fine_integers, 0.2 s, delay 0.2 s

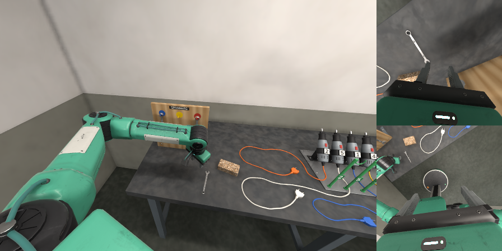R 396 -152 656, 0 0 -100, 0 -100 0, 110. L 561 230 113, 23 10 -97, 29 94 16, 46. Base. Head 29 35. Camera 132 43 660, 71 40 -58, 48 -87 0
39640,-15194,65596,31394,-5,-51,11000,56108,23042,11313,4640,28845,1936,4637,0,0,0,5059,6104

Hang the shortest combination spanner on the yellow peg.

39646,-15238,65558,31392,-9,-48,11000,55844,18032,8513,-2729,31001,335,4637,-17,-5,2,5036,6083
